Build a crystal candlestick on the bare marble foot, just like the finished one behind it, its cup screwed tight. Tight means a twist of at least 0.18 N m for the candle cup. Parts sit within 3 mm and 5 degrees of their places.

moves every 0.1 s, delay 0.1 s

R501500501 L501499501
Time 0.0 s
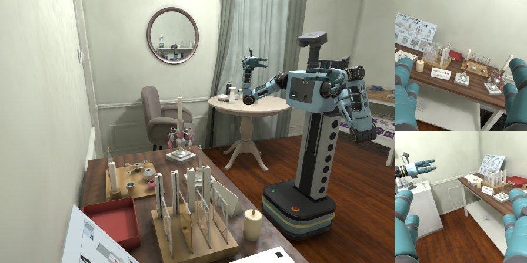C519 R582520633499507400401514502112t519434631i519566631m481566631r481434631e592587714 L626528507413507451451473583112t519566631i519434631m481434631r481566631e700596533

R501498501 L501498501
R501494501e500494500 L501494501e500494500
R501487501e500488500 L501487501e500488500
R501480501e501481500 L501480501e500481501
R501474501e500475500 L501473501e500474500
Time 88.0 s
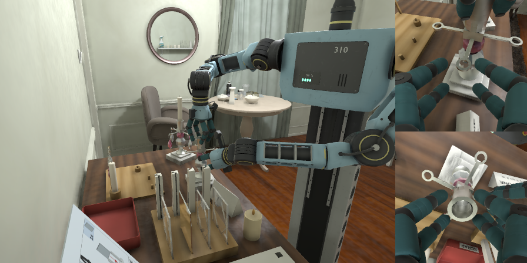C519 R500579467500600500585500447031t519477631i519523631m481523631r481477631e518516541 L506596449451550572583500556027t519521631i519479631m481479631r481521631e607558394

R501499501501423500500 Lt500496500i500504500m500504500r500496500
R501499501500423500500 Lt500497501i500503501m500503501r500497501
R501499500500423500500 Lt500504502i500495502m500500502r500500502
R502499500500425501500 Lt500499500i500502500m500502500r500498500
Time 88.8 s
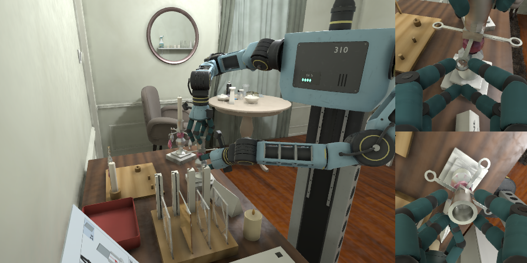C519 R500579467500600500555500583031t519477631i519523631m481523631r481477631e517515540 L507596449451550572583500556014t519516631i519486631m481492629r481509629e608558393

Lt500481490i500529483m500524485r500476485
Lt500484492i500525486m500518489r500482489
R502500500 Lt500485494i500524488m500517491r500483491
Lt500486494i500523488r500484491
Rt500511500i500489500m500490500r500510500 Li500523489m500516492r500484492
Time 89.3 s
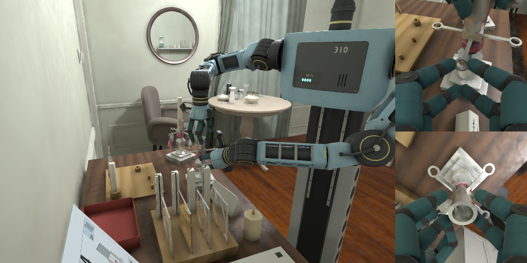C519 R500579467500600500550500586031t519477631i519523631m481523631r481477631e517515540 L507596449451550572583500556011t519514630i519487630m481495627r481505627e608558393

Rt500504499i500494499m500494499r500506499 Lt500486494i500522489m500515492r500485492
Rt500504500i500497500m500496500r500504500 Lt500487495i500521490
Rt500505500i500495500m500501500r500505500 Lm500514493r500486493
Rt500504500i500496500 Lt500488495i500520490m500513493r500487493
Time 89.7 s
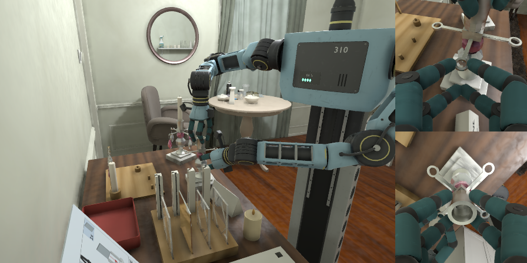C519 R500579467500600500551500586018t519483631i519517631m481519631r481483631e517515540 L507596449451550572583500556011t519514630i519487630m481495628r481505628e608558393

Rt500505500i500496500 Li500519491
Rt500503499i500496499m500493498r500505498 Lt500489496i500519492m500512494r500488494
Rt500508496i500487494m500483494r500514493 Li500518492
Rt500513493i500479489m500475489r500523488 Lm500511494r500489494
Rt500507496i500488494m500485494r500514493 Lm500511495
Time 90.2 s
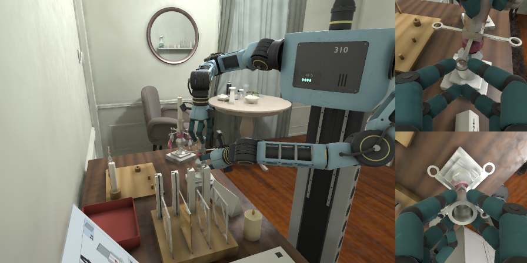C519 R500580467500600500551500586008t519489630i519513630m481517631r481486631e517515540 L507596449451550572583500556012t519514630i519487630m481494628r481505628e608558393

Rt500504498i500489495m500485494r500514494
R501499499t500503499i500489495m500485494r500515493 Lt500490496i500517492m500510495r500490495
R501500499500505500500t500505498i500487494m500483493r500517492 Li500517493
R501501499500514500500t499507497i500485492m500480491r500520490
R501501499500530500500t499508496i500482491m500478489r500522489 Li500516493
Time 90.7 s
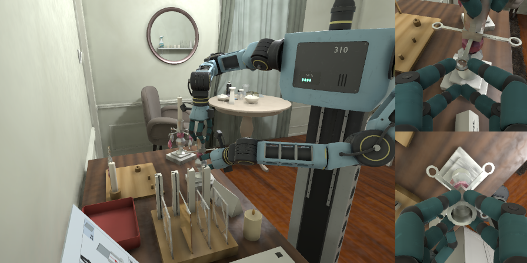C519 R500580467500600500551500586002t519493628i519510629m481516630r481487630e517515540 L507596449451550572583500556012t519515630i519487630m481494628r481506628e608558393

R501501499500548501500t499508496i500481490m500477489r500523488
R501501499500562501500i500482491
R501500499500570501500r500522489
R501500499500573500500
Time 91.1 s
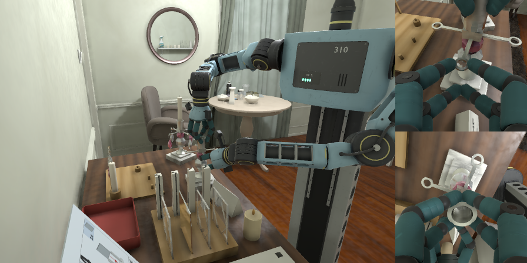C519 R500580467500600500583500556000t519494627i519508628m481515630r481487630e517516541 L507596450451550572583500556012t519514630i519487630m481494628r481506628e608558393

R501500499500574500500e501504499
R500501499500575500500
R500501499500575500500
R500501498500575500500
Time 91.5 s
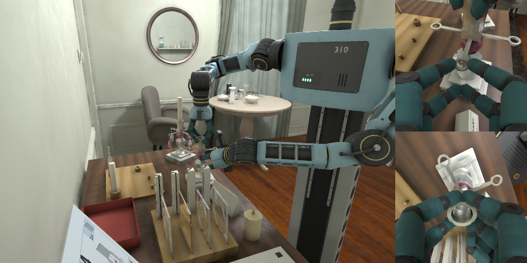C519 R500580467500600500595500468000t519494627i519508628m481515630r481487630e519519541 L507596449451550572583500556012t519514630i519487630m481494628r481506628e608558393

R500501498500574500500
R500501498501574499500e500507498
R500501499500574499500
R500501499500575500500e503509499
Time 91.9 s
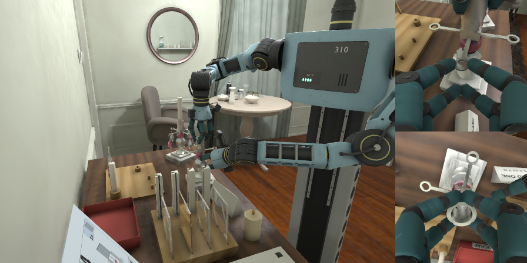C519 R500580467500600500549500413000t519494627i519508628m481515630r481487630e519521541 L507596449451550572582500557012t519515630i519487630m481494628r481506628e608558393

R500501499500575500500
R500501499500575500500
R500501500500575500500
R500501500500574500500 Lt500491497m500509496r500491496
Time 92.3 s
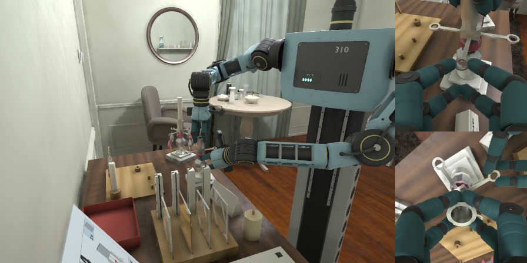C519 R500580467500600500469500405000t519494627i519508628m481515630r481487630e520525540 L507596449451550572582500557012t519515630i519487630m481494628r481506628e608558394

R500501500500574500500e508519497
R500501501499569500500t500506497i500485492m500479490r500522489
R500501501499561500500
R500501501500545500500 Li500515493r500492496
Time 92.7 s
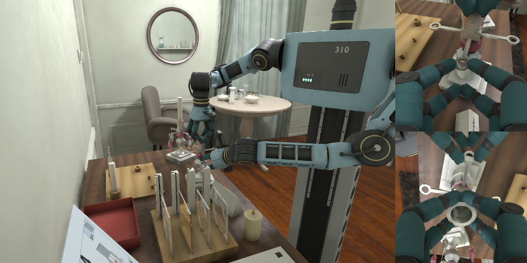C519 R500580466500600500409500458000t519494627i519507628m481514630r481487630e523531539 L507596449451550572582500557012t519515630i519487630m481494628r481506628e608558394

R500501501500527500500 Lt500491497i500515494m500508496
Lt500492497i500514494
Lm500507496r500493496
hold
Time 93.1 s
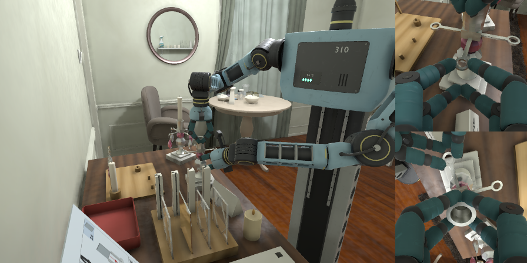C519 R500580466500600500400500496000t519494627i519507628m481514630r481487630e524534538 L507596449451550572583500557012t519515630i519487630m481494628r481506628e608558394

hold
R501500501500505500500
R501501501500511500500
R501501501500520500500e501501500 Lt500491497i500515493m500508496r500491496
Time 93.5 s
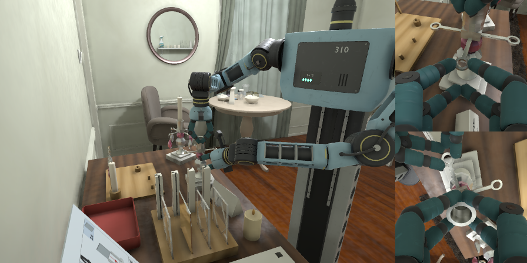C519 R500580466500600500400500499000t519494627i519507628m481514630r481487630e525535538 L507596449451550572583500556012t519515630i519487630m481494628r481506628e608558394

R501500501500528500500e498495502
R501500502500530500500
R501500502500527500500
R501500501499518500500
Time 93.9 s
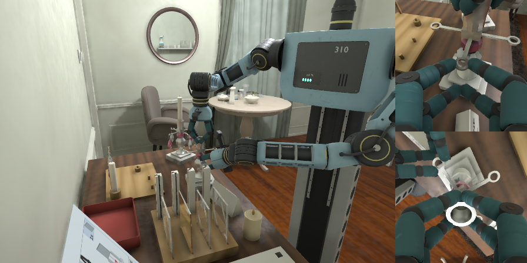C519 R500580466500600500404500527000t519494627i519507628m481514630r481487630e524534538 L506596449451550572583500557012t519515630i519487630m481494628r481506628e608558394

hold
hold
R502500501500501501500 Lt500492497i500514494m500508497r500493497
hold
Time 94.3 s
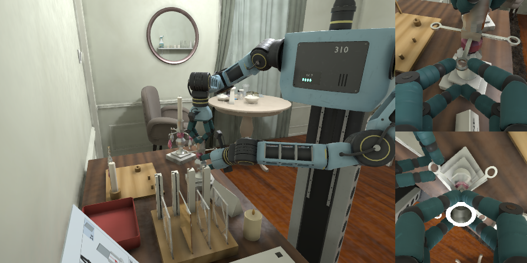C519 R500580466501600500407501537000t519494627i519507628m481514630r481487630e525535538 L507596449451550572583500556012t519515630i519487630m481494628r481506628e608558393

hold
hold
R501500502500505500500 Lm500506497
R501500502500509500500 Li500513495r500493497
R501500501500517500500e500499501 Lt500493498
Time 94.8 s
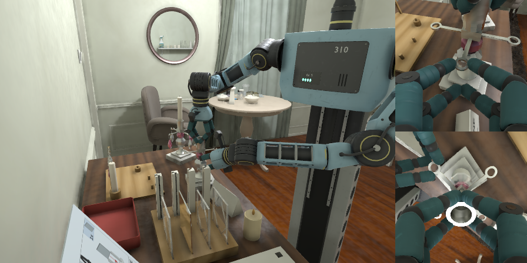C519 R500580466500600500407500538000t519494627i519507628m481514630r481487630e525535538 L506596449451550572583500556012t519515630i519487630m481494628r481506628e608558393

R502500501500523501500e497493503 Lr500494497
R502500501500525501500
R502500501500522501500 Lt500494498i501512495m500505498r500495498
R502500501500515500500 Lt500495498m500504498r500496498
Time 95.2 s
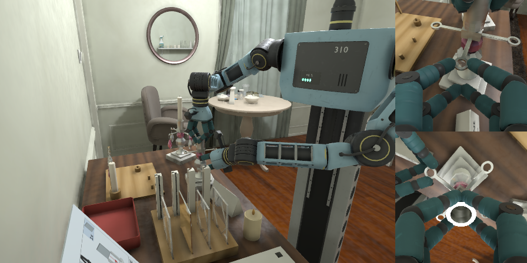C519 R499580466500600500417500556000t519494627i519507628m481514630r481487630e524534538 L506596449451550572582500557012t519514630i519486631m481494628r481506628e608558393

Lt500496499i501511496m500503499
Li501510496r500497499
Li501510496m500502499
Lt500497499i501510496r500498499
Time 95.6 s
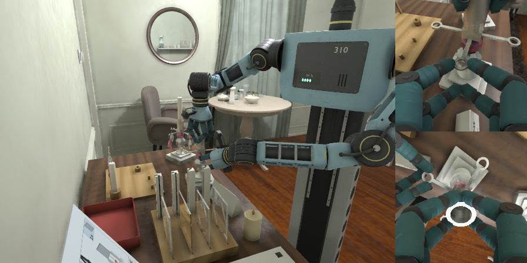C519 R500580466500600501425500566000t519494627i519507628m481514630r481487630e524534538 L506596449451550572582500557013t519514631i519486631m481494629r481506629e608558393

Li501509497m500501499r500498499
R502500501499503501500 Lt500498499i501508497r500499499
R502500501499508501500 Li501508497m500501500r500499500
R502500501499514500500 Li501508497
R502500501500519500500e500500500 Lt500496499i501511496m500503499r500497499
R502500501500518500500 Li501512495m500504498r500496498
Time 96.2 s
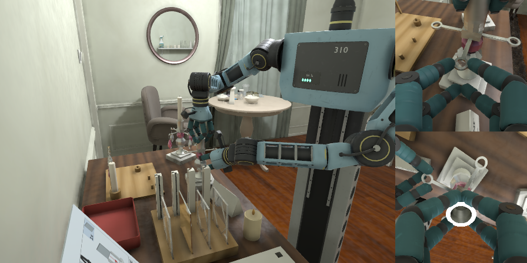C519 R500580466500600500429500570000t519494627i519506628m481515630r481487630e525535538 L506596449451550572582500557013t519515631i519485631m481493629r481507629e608558393

Li501511495
Li501510496m500503499r500497499
R502500500500503501500 Lt500497499i501509497m500502499r500498499
Li501509497m500501499
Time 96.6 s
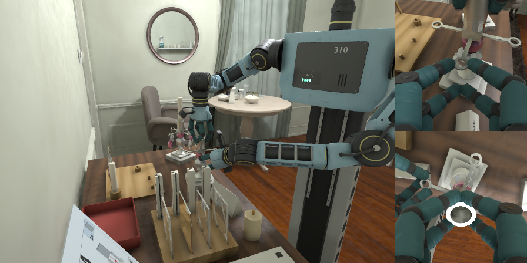C519 R500580467501600500440500580000t519493627i519506628m481515630r481487630e525535538 L506596449451550572582500557013t519515631i519485630m481494629r481507629e608558393

Li501509497r500499499
Lt500498499i501509497
Li501509497
R502500501500505500500e500499501 Lt500497499i501511496m500502499r500498499
R502500501500508500500 Lt500495498i501512495m500504498r500496498
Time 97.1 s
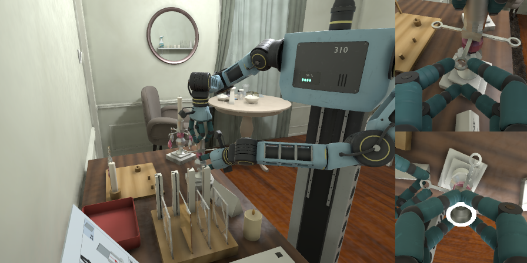C519 R500580467500600500440500580000t519493627i519506628m481515630r481487630e525535538 L506596449451550572582500557013t519515631i519485631m481493628r481507628e608558393

R502500500500512501500 Lt500494498i501514494m500506498r500494498
R502500500500514501500 Li501514494
R502500500499512501500 Li501515494m500506497r500493497
Li501514494m500506497r500494497
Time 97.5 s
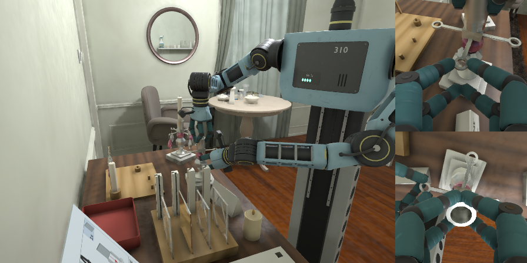C519 R500580467500600500451500587000t519493627i519506628m481515630r481487630e525536538 L506596449451550572582500557012t519514630i519486630m481494628r481506628e608558393

Li501513495m500505498r500495498
Lt500496498i501513495
R501500500 Li501512495m500504498r500496498
Lt500496499i501512495
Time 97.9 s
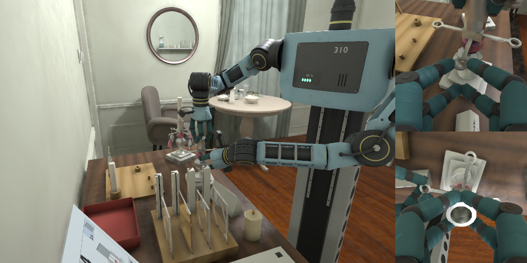C519 R500580467500600500453500588000t519493627i519506628m481515630r481487630e526536538 L506596449451550572582500557013t519514630i519485631m481494628r481506629e608558393

Rt499505498i500490495m500482492r500518492 Li501513495
Rt499496501i500501499m500493497r500507497 Lt500495498i501516493m500506497r500494497
Rt499485504i500514503m500505501r500493501 Li501515494
Rt499482503i500519503m500510501r500488501 Li501513495m500505498r500495498
Rt500483502i500521503m500510501r500486501 Lt500496499i501513495
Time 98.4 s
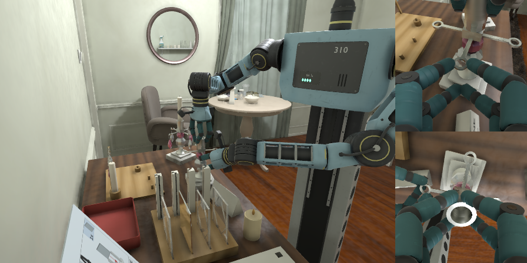C519 R500580467500600500453500588009t519486630i519511629m481517630r481485630e526536538 L506596449451550572582500557012t519514630i519485631m481494628r481506628e608558393

Rt500492501i500515502r500489501 Li501515493m500506497r500494497
Ri500505501m500503501r500496501 Lt500495499i501516493m500507497r500493497
Rt500501500m500501500 Li501516493
R502492500i500498500r500501500e495492501 Lt500497499i501508498m500503499r500497499
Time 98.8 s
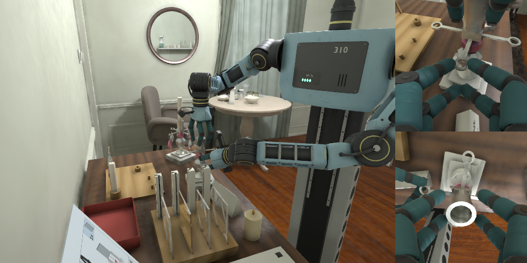C519 R500581467500600500454500589037t519474631i519527631m481526631r481474631e526536538 L506596449451550572582500557012t519514631i519486630m481494628r481506628e608558393

R501480501e489483502 Lt500500499i500499500m500499500r500501500
R494468501499500502500t500501499i500497499m500497499r500503499e487480502 Lt500502500i500497500m500498500r500502500
R481460501498500505500t500507498i500489497m500489497r500512497e488484501 Lt500504500i500496500m500496500r500504500
R464464502495501510500t500502500i500496499m500497499r500504499e491483502 L505496496t500509500i500492500m500488501r500512501
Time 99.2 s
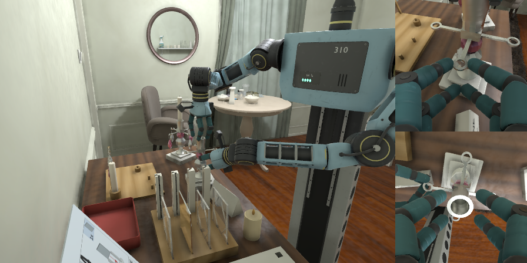C519 R499574467499600499454500589033t519475630i519525631m481524631r481475631e524533539 L507596449451550572583500556016t519515630i519483631m481492629r481508629e608558393

R447475503493502515500t500508499i500488497m500488497r500512497e495487502 L510491488i500491500m500487502r500514502
R437494503492503518500t500500501i500499501m500500501r500501501 L516486479t500505500i500494500m500488502r500512502
R434512503492503520500t500507498i500490497m500490497r500511497 L521482474i500498500m500492501r500508501
R435528503492503520500t500498501i500505502m500505502r500495502e510515499 L527480474501499501500t500511501i500490500m500485501r500515501
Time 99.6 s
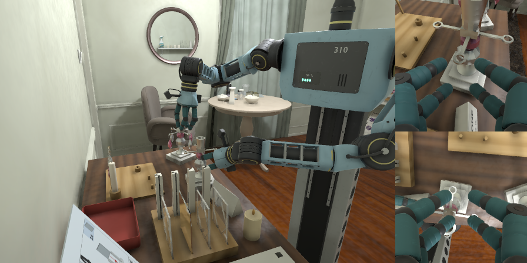C519 R481567467484598491456501590019t519481630i519516629m481516629r481484629e522528539 L510593445451550571582500557032t519523630i519475631m481480630r481520630e611559390

R437538504492503520500m500505502e511518498 L533477478503498503500t500523501i500479501m500475501r500525501
R438542504492502520500t500496502e509518496 L538472483505495505500t500532500i500468500m500466500r500534500
R439543504492502520500e505516494 L542468487507494506500t500531500i500469500m500468500r500532500
R439544504492502521500e502517490 L544465488509492507500i500475499m500475499r500525499
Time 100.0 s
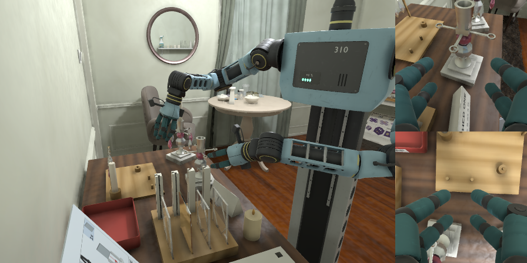C519 R459579467465592484459501591024t519480631i519520631m481520631r481481631e524533539 L520585438447546571580501560079t519549632i519453632m481454632r481546632e622562382

R439544504492503521500 L545464489510492508500t500512499m500485499
R441544503493503520500r500499500 L545464490510492508500
R443542503493502519500 L545464490509492508500
R450537502494502518500 L544464490509492508500
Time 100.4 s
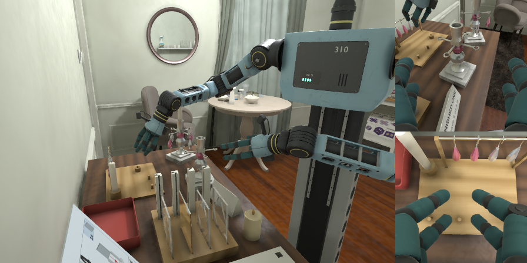C519 R439593468446581478462500593026t519479631i519521631m481521631r481479631e523538534 L534574435436535569574501567112t519565631i519434631m481434631r481565631e640565378

R459531501495501515500 L544464490510492508500
R473521500497501511500 L542466491509492508500e553492500
R486512500 L537470492508493507500
L527478495506495505500
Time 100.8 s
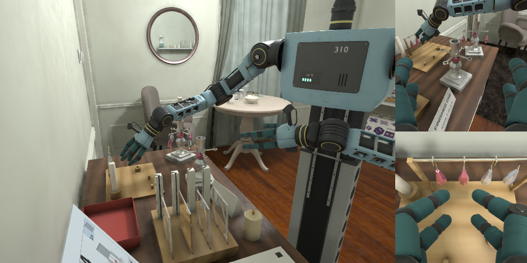C519 R425602468435571474463500593026t519479631i519521631m481521631r481479631e522546526 L547563431428523565567501574112t519566631i519434631m481434631r481566631e658563377

L516487497
L507494499502499502500
hold
hold
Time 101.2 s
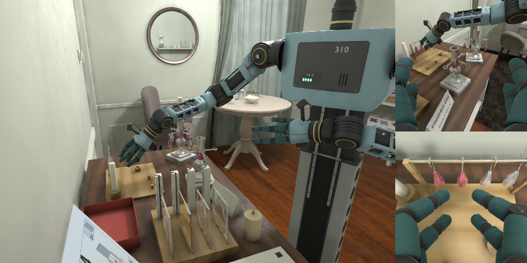C519 R424603468433570474464500593026t519479631i519521631m481521631r481479631e523547524 L552558430425518563564500577112t519566631i519434631m481434631r481566631e667561377

hold
R495504498499500501500
R489510497
R483515495
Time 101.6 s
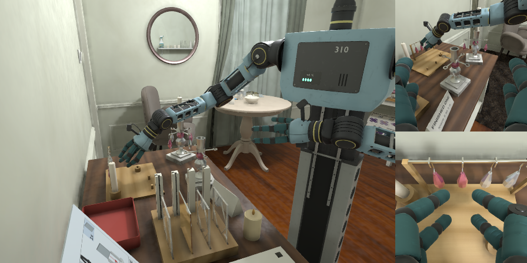C519 R423604468433570474464500593026t519479631i519521631m481521631r481479631e522547524 L552558430425518563564500577112t519566631i519434631m481434631r481566631e667561377

R481517494
R483517493
R486514494
R489511495
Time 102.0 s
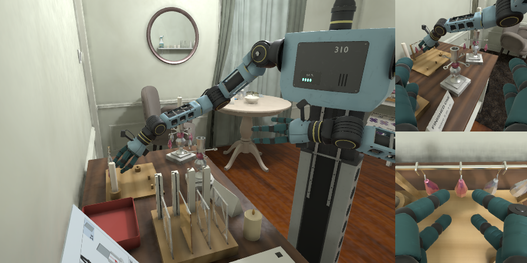C519 R417610466433569473464500593026t519479631i519521631m481521631r481479631e519549517 L552558430425518563564500577112t519566631i519434631m481434631r481566631e667561377

R492508496
R495505498
hold
hold
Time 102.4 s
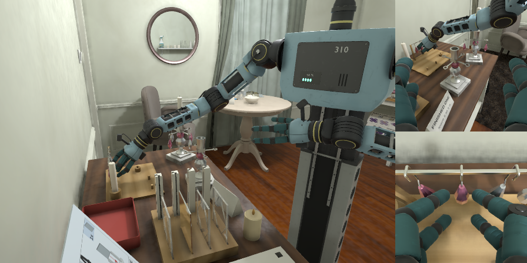C519 R414613465433569474464500593026t519479631i519521631m481521631r481479631e516550511 L552558430425518563564500577112t519566631i519434631m481434631r481566631e667561377

hold
Rt500505500i500495500m500495500r500505500
hold
Rt500506500m500495500r500505500
Rt500503499i500496499m500496499r500504499
